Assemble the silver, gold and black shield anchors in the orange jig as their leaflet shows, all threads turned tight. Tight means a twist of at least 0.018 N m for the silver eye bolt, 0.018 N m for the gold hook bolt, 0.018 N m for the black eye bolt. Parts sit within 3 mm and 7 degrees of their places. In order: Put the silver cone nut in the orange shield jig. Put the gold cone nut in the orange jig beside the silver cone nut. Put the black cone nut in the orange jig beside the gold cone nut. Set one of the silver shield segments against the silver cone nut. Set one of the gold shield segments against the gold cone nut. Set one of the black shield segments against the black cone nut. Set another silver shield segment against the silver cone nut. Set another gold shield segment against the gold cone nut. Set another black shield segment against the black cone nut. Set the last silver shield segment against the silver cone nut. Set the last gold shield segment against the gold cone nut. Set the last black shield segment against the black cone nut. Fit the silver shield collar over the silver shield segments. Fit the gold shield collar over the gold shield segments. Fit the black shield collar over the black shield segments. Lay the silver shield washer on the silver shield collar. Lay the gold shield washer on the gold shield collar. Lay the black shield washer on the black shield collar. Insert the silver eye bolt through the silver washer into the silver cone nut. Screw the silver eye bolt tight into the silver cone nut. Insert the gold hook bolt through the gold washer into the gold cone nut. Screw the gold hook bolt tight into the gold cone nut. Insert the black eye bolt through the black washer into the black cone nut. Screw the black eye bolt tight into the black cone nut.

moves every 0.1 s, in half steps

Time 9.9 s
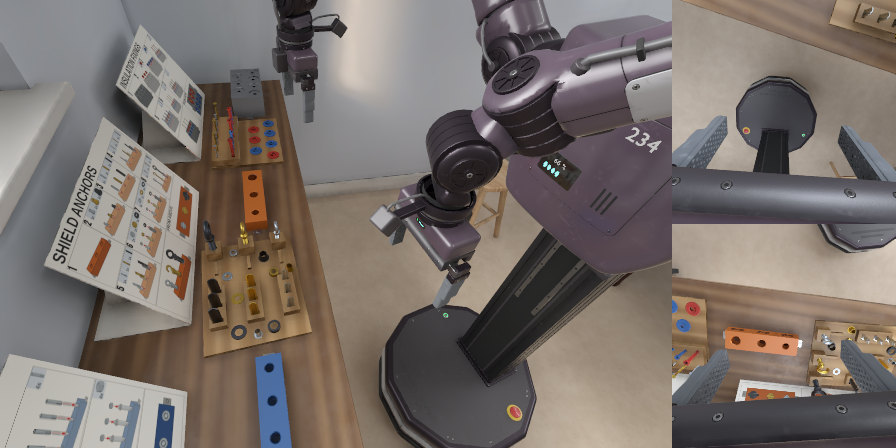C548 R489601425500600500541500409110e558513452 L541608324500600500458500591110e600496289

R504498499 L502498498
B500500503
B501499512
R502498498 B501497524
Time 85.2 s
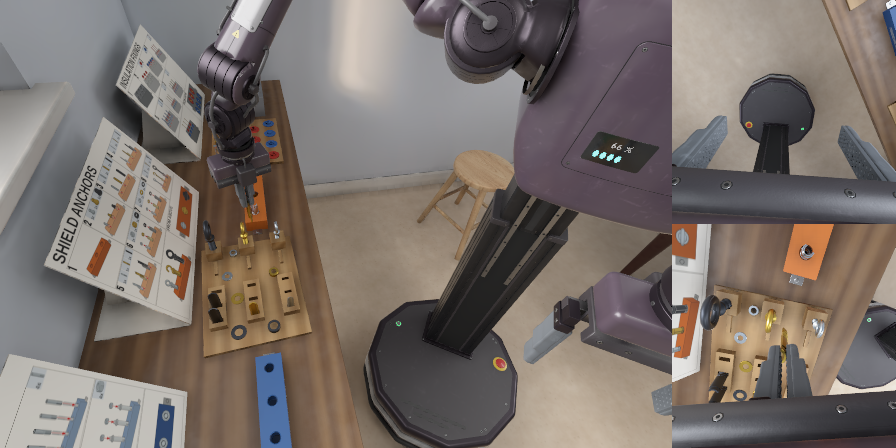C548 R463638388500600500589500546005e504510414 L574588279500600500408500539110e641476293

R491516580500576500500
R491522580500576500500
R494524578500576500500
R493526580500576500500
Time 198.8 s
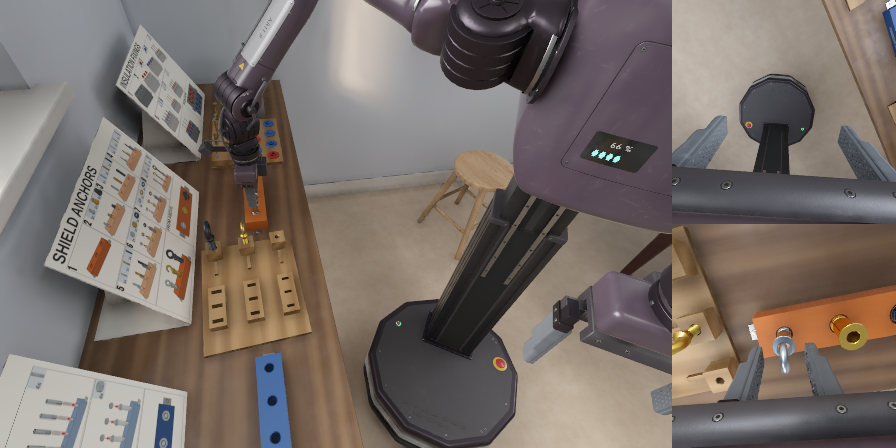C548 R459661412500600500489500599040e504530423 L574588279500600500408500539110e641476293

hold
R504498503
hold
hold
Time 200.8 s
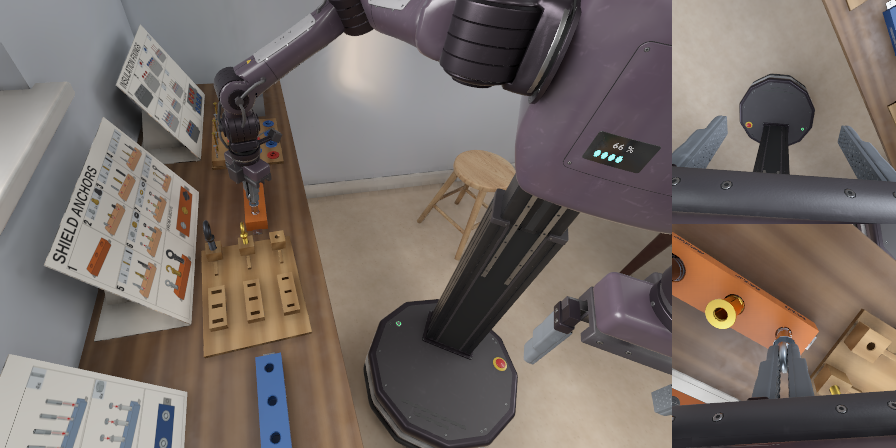C548 R459661412499600500569500427007e519552433 L574588279500600500408500539110e640476293

R504506503500620498500e518550499
R504504503498592498533
R504504501500544500500
hold
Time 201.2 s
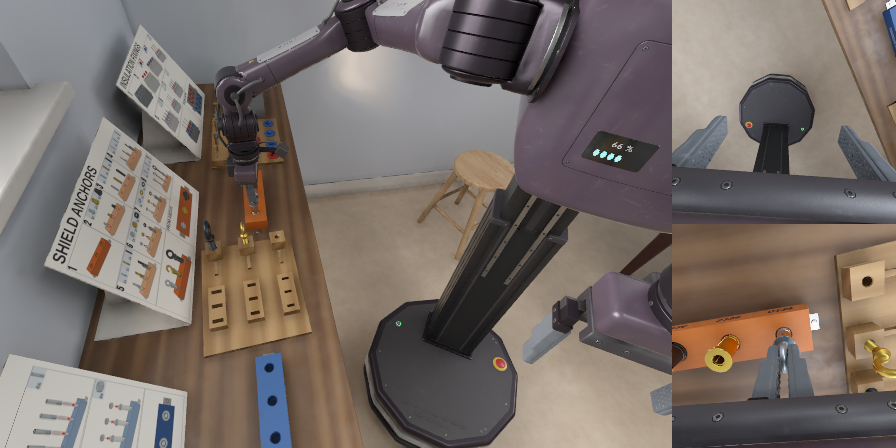C548 R459661412500600500512500401007e522559434 L574588279500600500408500539110e640476293

R506504501500502500500
hold
hold
hold
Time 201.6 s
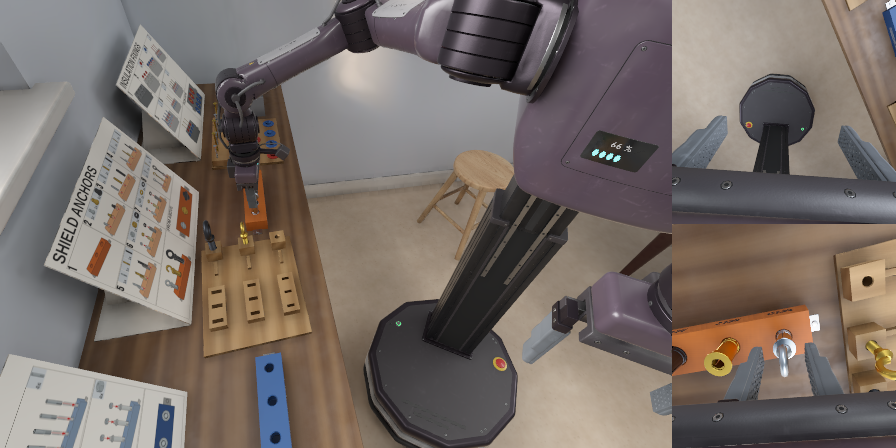C548 R459661412500600500511500401040e522559434 L574588279500600500408500539110e641476293

hold
R502496502500474500500
R502494502500426500500
R502494500500392500500e478464497
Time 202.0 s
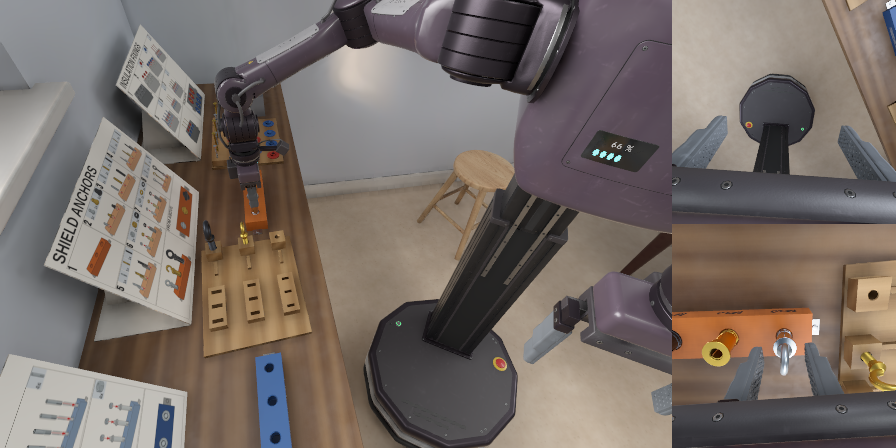C548 R459661413500600500536500407040e521556434 L574588279500600500408500539110e641476293

R502496500500384500500
R502498500500382500500
R502498500500382500500
R502498500500382500500e478466488
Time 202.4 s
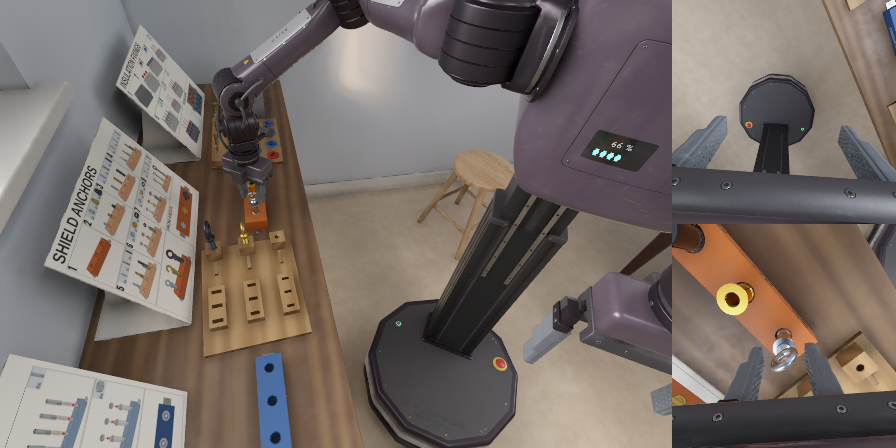C548 R459661413500600501595500470040e515546432 L574588279500600500408500539110e641476293

R502498500498382502500
R502498500498382502500
R504498501500382500500
R502498500500382500500e475468480
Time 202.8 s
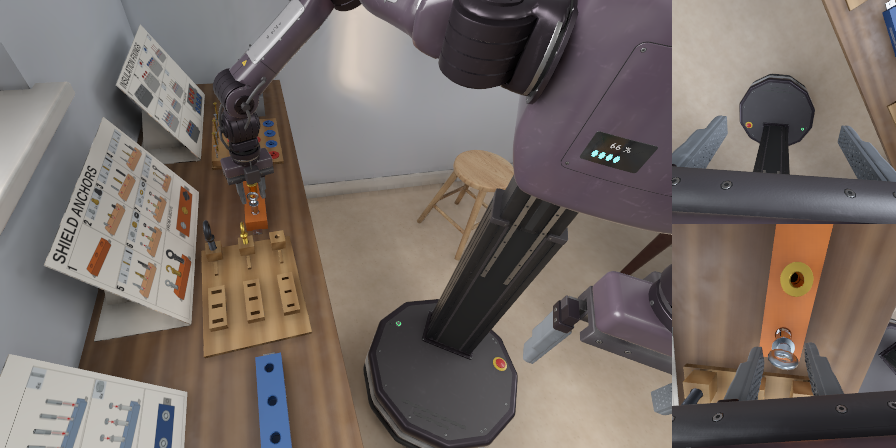C548 R459661413500600500583500556040e510538429 L574588279500600500408500539110e641476293

R502498500500382500500
R502498500500382502500
R502498500500382502500e477472476
R504498501500410500460
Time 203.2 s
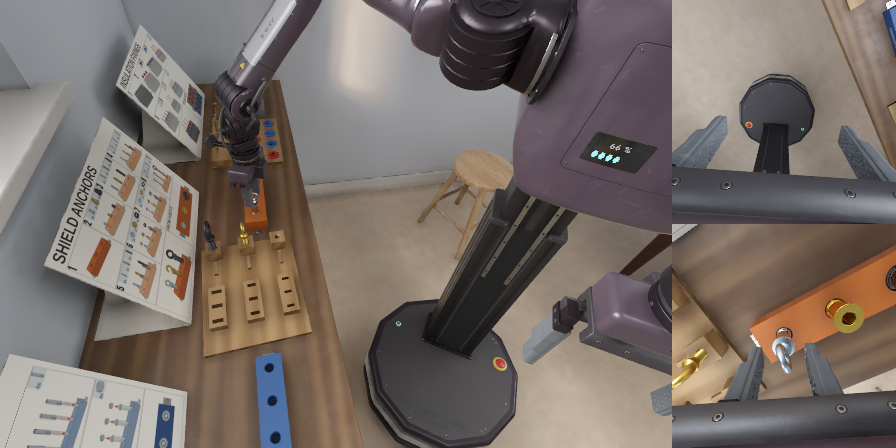C548 R459661412500600500508500600040e505531424 L574588279500600500408500539110e641476293

R502498500500456500500
hold
hold
hold
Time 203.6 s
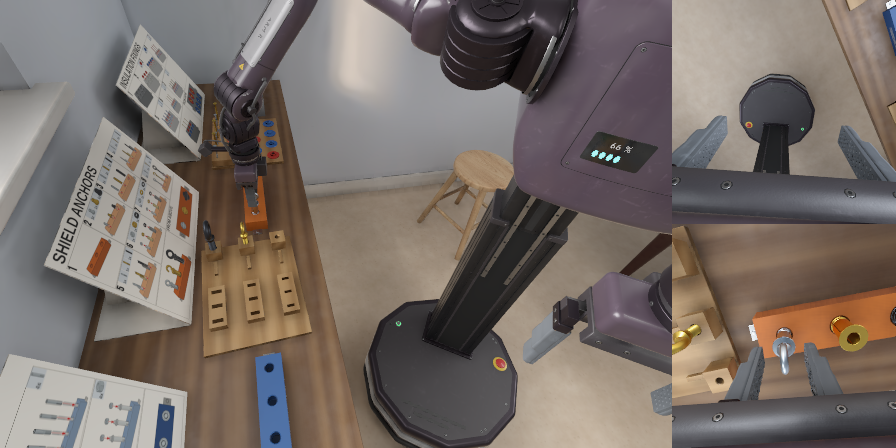C548 R459661412500600500489500599032e504530422 L574588279500600500408500539110e641476293

hold
hold
hold
hold
hold
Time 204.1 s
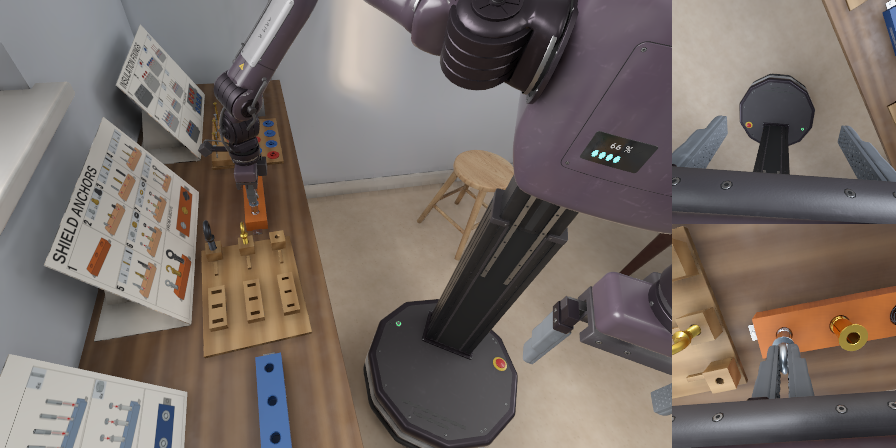C548 R459661412500600500489500599007e504530423 L574588279500600500408500539110e641476293

R504500501500526500500
R504506501500574500500e510524514
R504508503500608500500
R504508503500618500500
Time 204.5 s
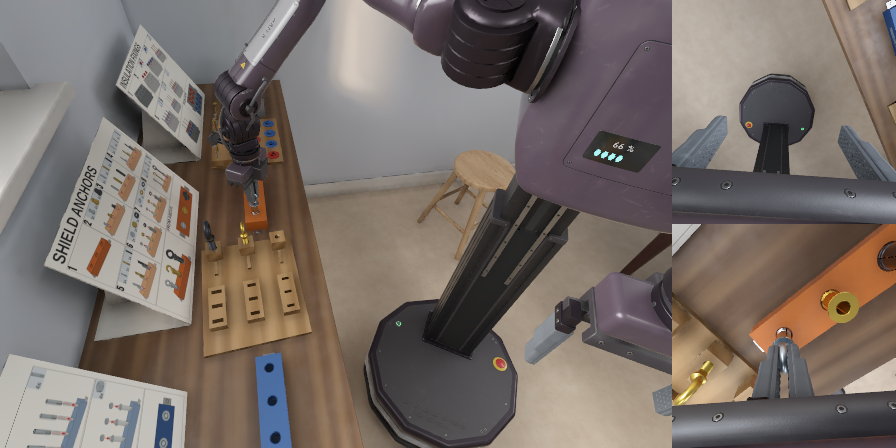C548 R459661412500600500536500593007e507533425 L574588279500600500408500539110e641476293

R502508502500620500500e519538519
R502508500500620500500e523544522
R502508500500618500500e522544518
R504510503498618500500e522546516
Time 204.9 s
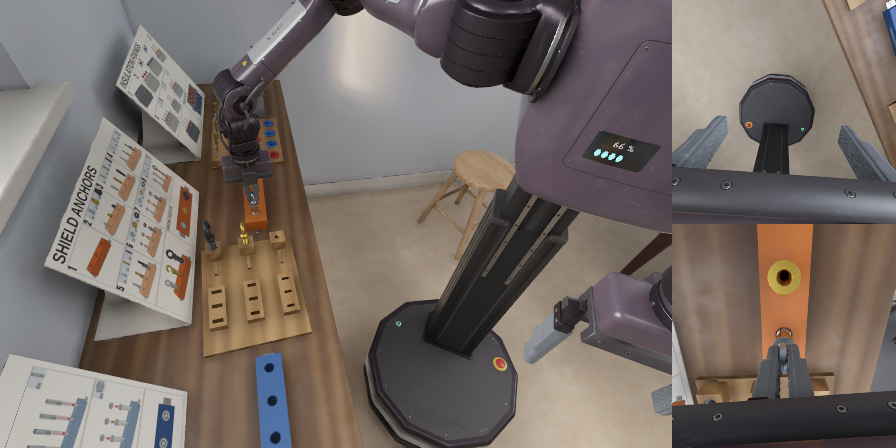C548 R459661412500600500598500520007e512541430 L574588279500600500408500539110e640476293

R504508503498620500500e522546514
R504510501500620500500e519546509
R504510501500620500500e521548507
R504510501500620500500e521548505
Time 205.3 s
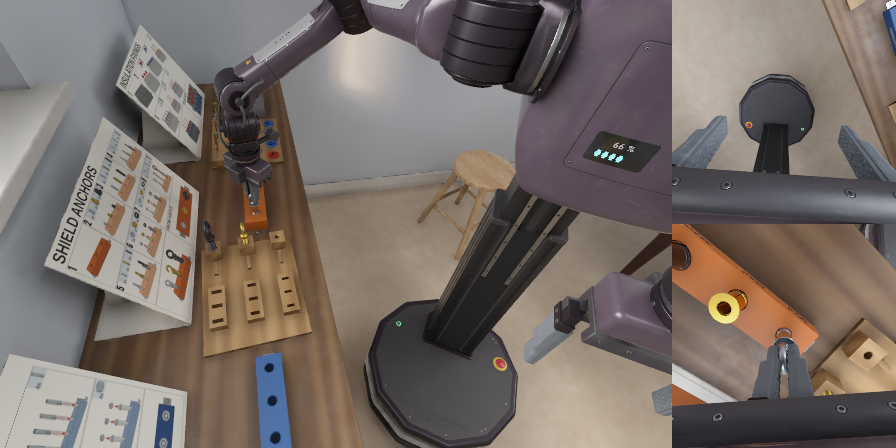C548 R459661412500600500576501435007e518550433 L574588279500600500408500539110e640476293

R504508503498618500500e520548503
R504504503498620500500e522548501
R504504501500592500500
R504504501500544500500
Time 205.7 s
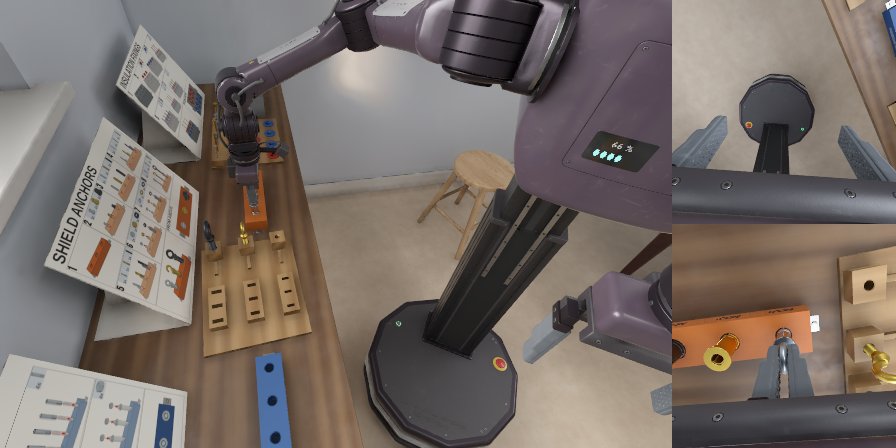C548 R459661412500600500513500401007e522559434 L574588279500600500408500539110e640476293

hold
hold
hold
R504504503500502500533
hold
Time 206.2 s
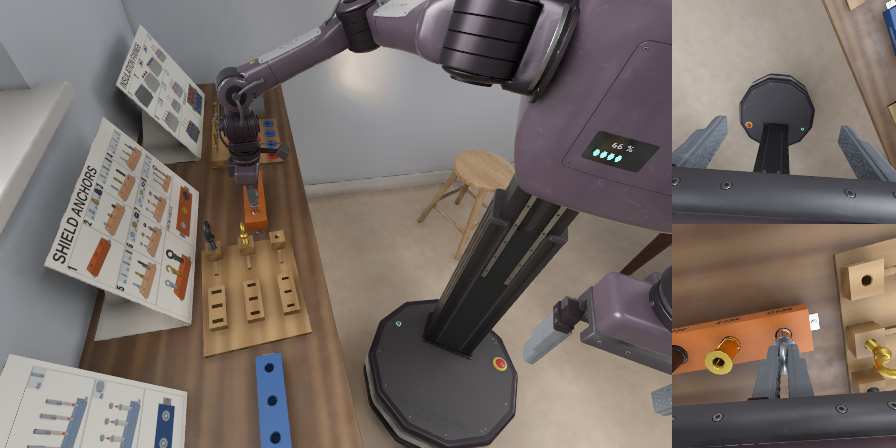C548 R459661412500600500511500401007e523559434 L574588279500600500408500539110e640476293

hold
hold
R502498500
hold
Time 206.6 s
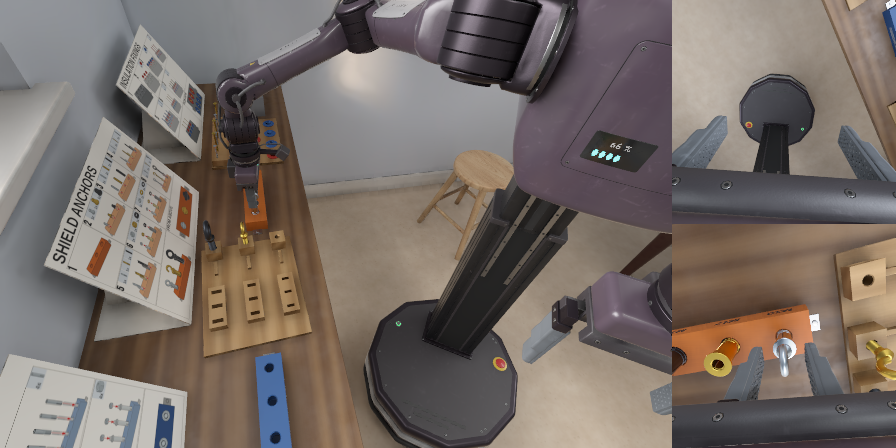C548 R459662412500600500511500401040e523559434 L574588279500600500408500539110e641476293

R502496500500472500500
R502494500500424500500
R502494500500394500500e476464496
R502496500500384500500
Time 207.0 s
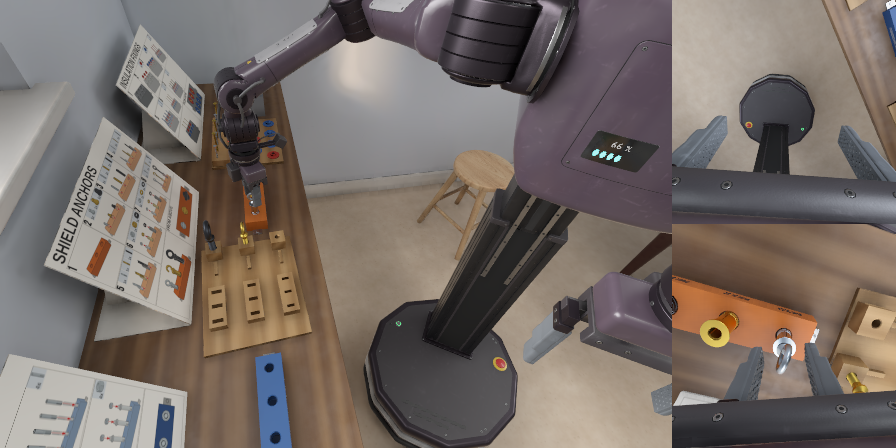C548 R459661412500600500564500423040e520554434 L574588279500600500408500539110e641476293

R502498500500382500500
R502498500500382500500e475462490
R502498500500380500500
R502496500500380500500
